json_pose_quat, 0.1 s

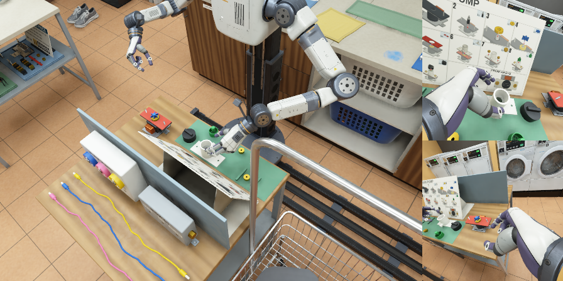R 433 -270 187, 0 74 -67, 100 0 1, 21, tips 15 22 124, 15 72 125, 6 43 75, -10 40 67, -21 39 60. L 529 205 92, 24 -73 -64, -95 -31 0, 69, tips 15 -5 125, 23 -89 126, 6 -89 125, -10 -40 66, -21 -39 60. Base. Camera 1075 786 1146, -41 -45 -79, -65 75 -8
{"right": {"position": [0.433, -0.270, 0.187], "rotation": [0.285, -0.646, -0.646, -0.289], "gripper": 0.021, "thumb": [0.015, 0.022, 0.124], "index": [0.015, 0.072, 0.125], "middle": [0.006, 0.043, 0.075], "ring": [-0.010, 0.040, 0.067], "little": [-0.021, 0.039, 0.060]}, "left": {"position": [0.529, 0.205, 0.092], "rotation": [0.249, 0.732, -0.533, 0.344], "gripper": 0.069, "thumb": [0.015, -0.005, 0.125], "index": [0.023, -0.089, 0.126], "middle": [0.006, -0.089, 0.125], "ring": [-0.010, -0.040, 0.066], "little": [-0.021, -0.039, 0.060]}, "base": [0.000, 0.000, 0.000]}

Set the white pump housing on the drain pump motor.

{"right": {"gripper": 0.022, "thumb": [0.015, 0.021, 0.124], "index": [0.015, 0.073, 0.125], "middle": [0.006, 0.044, 0.074], "ring": [-0.010, 0.040, 0.066]}, "left": {"position": [0.534, 0.191, 0.073], "rotation": [0.248, 0.734, -0.533, 0.340], "little": [-0.021, -0.039, 0.059]}}
